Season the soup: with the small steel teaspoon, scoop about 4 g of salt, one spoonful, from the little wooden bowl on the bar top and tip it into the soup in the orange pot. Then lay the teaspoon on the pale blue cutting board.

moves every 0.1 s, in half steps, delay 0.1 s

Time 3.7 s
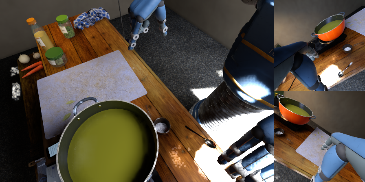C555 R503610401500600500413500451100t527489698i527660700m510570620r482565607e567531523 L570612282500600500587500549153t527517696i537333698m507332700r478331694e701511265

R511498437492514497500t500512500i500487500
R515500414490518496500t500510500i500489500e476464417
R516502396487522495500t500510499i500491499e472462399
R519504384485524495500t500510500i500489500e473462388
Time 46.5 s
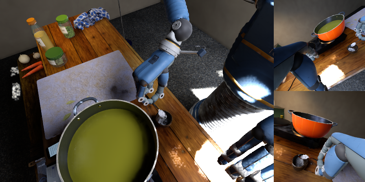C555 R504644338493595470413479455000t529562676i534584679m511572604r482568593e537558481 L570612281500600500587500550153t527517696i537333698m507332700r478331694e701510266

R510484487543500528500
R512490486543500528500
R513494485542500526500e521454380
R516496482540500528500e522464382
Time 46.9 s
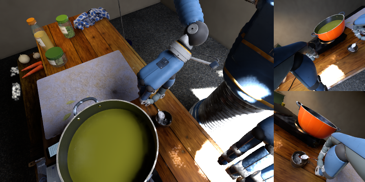C555 R505642337478597493417477450000t529562676i534584679m511572604r482568593e540547464 L570612281500600500587500550153t527517696i537333698m507332700r478331694e701510266

R517500483536500526500
R516504482531500523500
R515510483525500518500
R507514487508500506500
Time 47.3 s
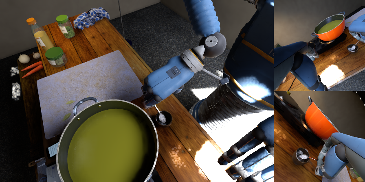C555 R506643335465593511420476446000t529562676i534584679m511572604r482568593e544542447 L571612281500600500587500550153t527517696i537333698m507332700r478331694e701510266

R502514493493500496500
R499512499479500487500
R497512503471498481500
R497510506469498480500
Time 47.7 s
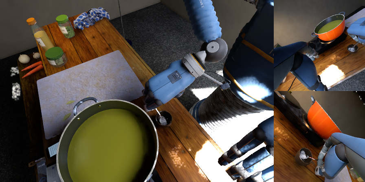C555 R507646333469595505418476447000t529562676i534584679m511572604r482568593e543545450 L571612281500600500587500549153t527517696i537333698m507332700r478331694e701510266

R496510510468500478500e470550573
R495510513469500480500e472554574
R494512514469500480500
R494512514469500480500
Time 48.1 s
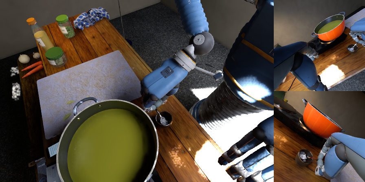C555 R506648333481597488416478451000t529562676i534584679m511572604r482568593e538552463 L571612281500600500587500549153t527517696i537333698m507332700r478331694e701510266

R493512515469500480500
R494512514468500478500
R494510514469500480500
R493506515469500480500
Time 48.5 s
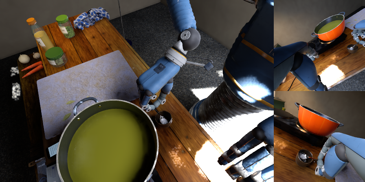C555 R506650334493596472413480454000t529562676i534584679m511572604r482568593e536560476 L570612281500600500587500549153t527517696i537333698m507332700r478331694e701510265

R491498517472500482500
R493488515476500484500
R497482511480500488500
R498484507
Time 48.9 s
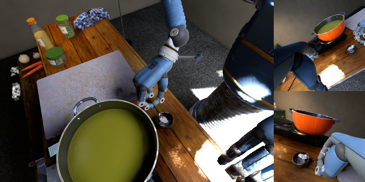C555 R505649336502591458411482457000t529562676i534584679m511572604r482568593e535566486 L570612281500600500587500549153t527517696i537333698m507332700r478331694e701510265

hold
hold
Rt500502500i500498499m500499502r500500501
Rm500499503r500499503
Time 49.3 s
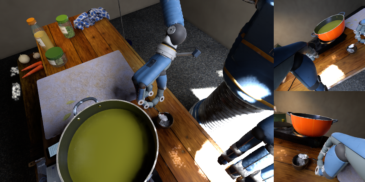C555 R505649336503590456411482457000t529562676i534584679m511571605r482568593e536567488 L570612281500600500587500549153t527517696i537333698m507332700r478331694e701510266

Rt500502499m499499504
Rr500499503
hold
hold
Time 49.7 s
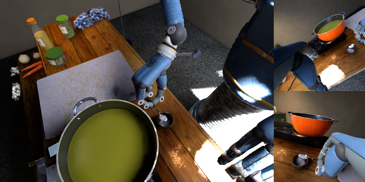C555 R505649336503590456411482458000t529562676i534585679m511570608r482566597e536567488 L570612281500600500587500549153t527517696i537333698m507332700r478331694e701510266

hold
hold
hold
hold
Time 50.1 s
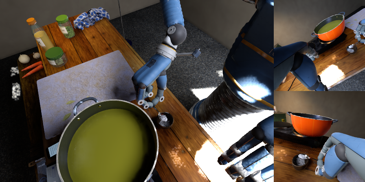C555 R505649336503590456411482458000t529562676i534585679m511570608r482566597e536567488 L570612281500600500587500549153t527517696i537333698m507332700r478331694e701510266

R503482500
R503466500
R501440499
R500422500
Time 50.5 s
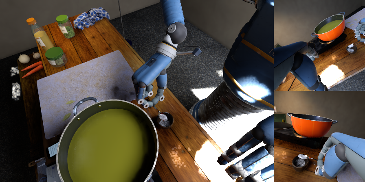C555 R505645336503590456411482458000t529562676i534585679m511570608r482566597e536565488 L570612281500600500587500549153t527517696i537333698m507332700r478331694e701510266

R499400499500502500500e511454495
R494388497e514448495
R492380494i501497498m500500501e516444488
R487380493501502499500t501503499i501496498m500501500e516444485
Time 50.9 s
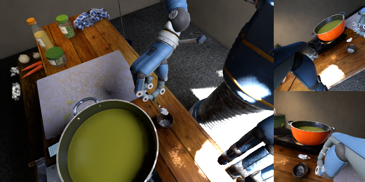C555 R503628335503590456411482459000t529562676i534585679m511570609r482566597e539556489 L570612281500600500587500549153t527517696i537333698m507332700r478331694e701510266

R483380488m500501499r500500499e515448478
R476380487500504500500m500501498r500501498e513454473
R466384479m500500498e511458465
R458390474499504501500m500500498r500501498e508464456
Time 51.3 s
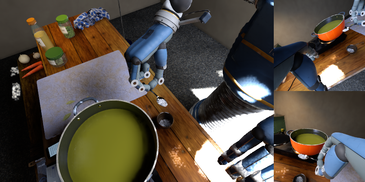C555 R500609333503590456410483460000t529562676i534584679m511571607r482567595e542547487 L570612281500600500587500550153t527517696i537333698m507332700r478331694e701510266

R444404465499506501500m500500498r500500498e503472442
R430420459m500500498r500500498e497484428
R416444450499506501500e492498416
R406466446497506503500e488512409
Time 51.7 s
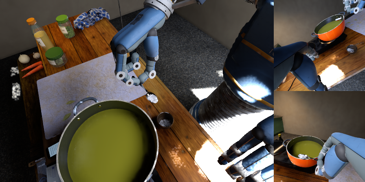C555 R489595326503590457409484462000t529562676i534584679m511571605r482567593e543542477 L570612281500600500587500550153t527517696i537333698m507332700r478331694e701510266

R402486441497508503500e487522402
R402500444e485532401
R412510449e487536405
R423512457497506506500e489538416
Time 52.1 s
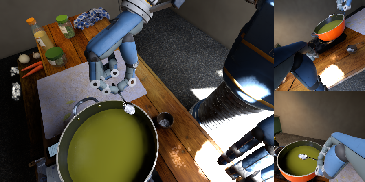C555 R472594316503590457408485463000t529562676i534584679m511571604r482567593e541546462 L570613281500600500587500550153t527517696i537333698m507332700r478331694e701510266

R440510466
R455508476
R475504488
hold
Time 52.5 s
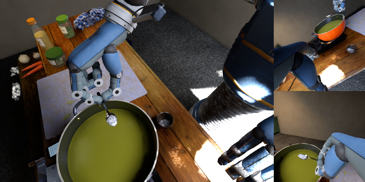C555 R464595311501590457408484465000t529562676i534584679m511571604r482567593e540549453 L570612281500600500587500550153t527517696i537333698m507332700r478331694e701510266

R497500503
R500498506497502503500
R501498504
hold
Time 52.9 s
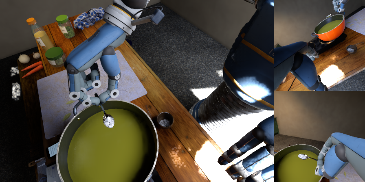C555 R463595311499590456408483466000t529562676i534584679m511571604r482567593e540549454 L571612281500600500587500549153t527517696i537333698m507332700r478331694e701510266

hold
R503494503503500506500
R503490503507500510500
R506484503512500519500
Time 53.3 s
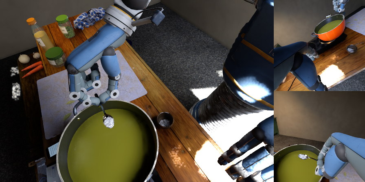C555 R463595311497590457408481466000t529562676i534584679m511571604r482567593e541548454 L570612281500600500587500549153t527517696i537333698m507332700r478331694e701510266

R507480502516500526500
R510476499522500534500
R513472496525500537500
R514472495527500540500e524468452
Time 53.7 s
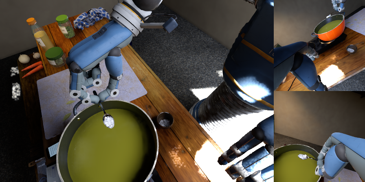C555 R463592311482592467412469463000t529562676i534584679m511571604r482567593e544541451 L571612281500600500587500549153t527517696i537333698m507332700r478331694e701510266

R516472493526502542500
R519474493526502542500
R519476493526502542500
R520476492526500542500
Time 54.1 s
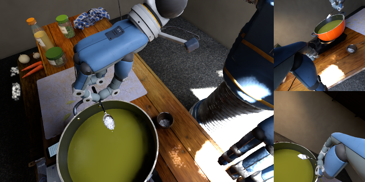C555 R464588310459589480421455458000t529562676i534584679m511571604r482567593e549534445 L571612281500600500587500549153t527517696i537333698m507332700r478331694e701510266

R520478492527500540500
R521480491527500540500e525488443
R524482491527500540500
R526484489526502542500
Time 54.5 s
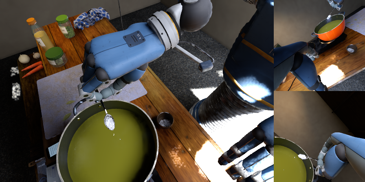C555 R466584309439579493434444450000t529562676i534584679m511571604r482567593e554529438 L571613281500600500587500549153t527517696i537333698m507332700r478331694e701510266

R526486489525502540500
R527488488525502540500
R527488488525502540500
R529492489527502540500e525508434
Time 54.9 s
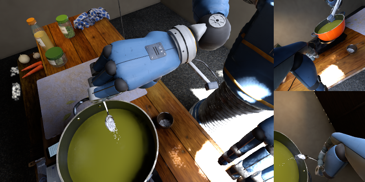C555 R469582307421562504448437442000t529562676i534584679m511571604r482567593e560526430 L571612281500600500587500549153t527517696i537333698m507332700r478331694e701510266

R530496488527502540500
R529498486527502540500
R529500486526502542500
R529502486526502542500e547508416
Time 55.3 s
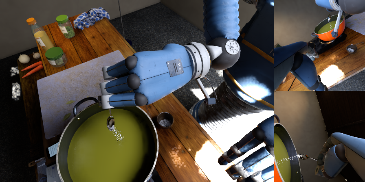C555 R473580305409540512463436433000t529562676i534584679m511571604r482567593e565526420 L571612281500600500587500549153t527517696i537333698m507332700r478331694e701510266

R530504488525502540500e553508413
R527504488522502537500e548516418
R524502491521502533500
R519502493516502526500
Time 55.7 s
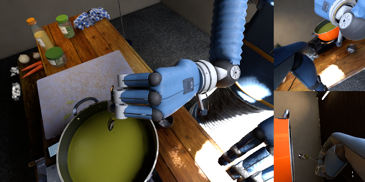C555 R477580302403517516477438425000t529562676i534584679m511571604r482567593e573527408 L571613281500600500587500550153t527517696i537333698m507332700r478331694e701510266

R513502499512502519500
R508500500
Rt500502499i500497498m500500501
Rm500500502r500500502
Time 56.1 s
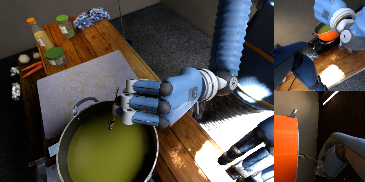C555 R479580302402507517482440422000t529562676i534584679m511571605r482567593e576528404 L571612281500600500587500549153t527517696i537333698m507332700r478331694e701510266

Rm500500503r500499503
Rm500500503r500499503
Rm500500503r500499502
R501496504500500500500
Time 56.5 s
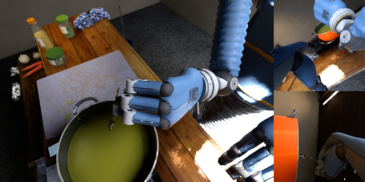C555 R479580301402508518481441422000t529562676i534585679m511571608r482566596e576528404 L571612281500600500587500549153t527517696i537333698m507332700r478331694e701510266

hold
hold
hold
R498496507
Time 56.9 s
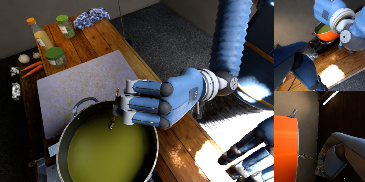C555 R479580301402508518481441422000t529562676i534585679m511571609r482566597e576528404 L571612281500600500587500549153t527517696i537333698m507332700r478331694e701510266

hold
hold
hold
hold
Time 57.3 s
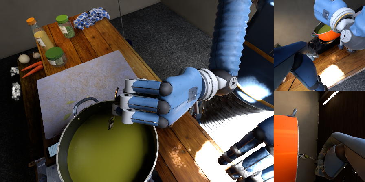C555 R478580302402508518481441422000t529562676i534585679m511571609r482566597e576528404 L571612281500600500587500549153t527517696i537333698m507332700r478331694e701510266

hold
hold
hold
hold
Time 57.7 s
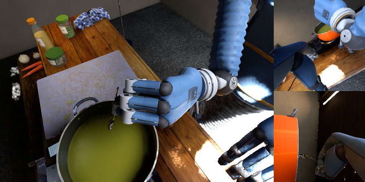C555 R478580302402508518481441422000t529562676i534585679m511571609r482566597e576528404 L571612281500600500587500549153t527517696i537333698m507332700r478331694e701510266

hold
hold
hold
hold
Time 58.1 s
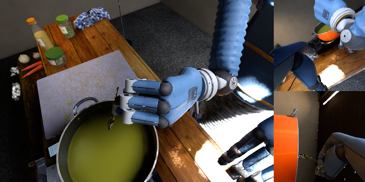C555 R478580302402508518481441422000t529562676i534585679m511571609r482566597e576528404 L571612281500600500587500549153t527517696i537333698m507332700r478331694e701510266

hold
hold
hold
hold
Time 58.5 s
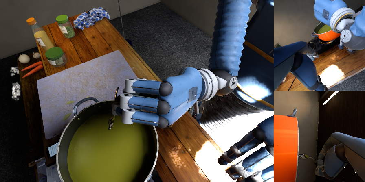C555 R478580302402508518481441422000t529562676i534585679m511571609r482566597e576528404 L571612281500600500587500549153t527517696i537333698m507332700r478331694e701510266

hold
hold
hold
hold
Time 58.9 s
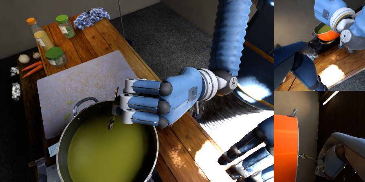C555 R478580302402508518481441422000t529562676i534585679m511571609r482566597e576528404 L571612281500600500587500549153t527517696i537333698m507332700r478331694e701510266

hold
hold
hold
hold
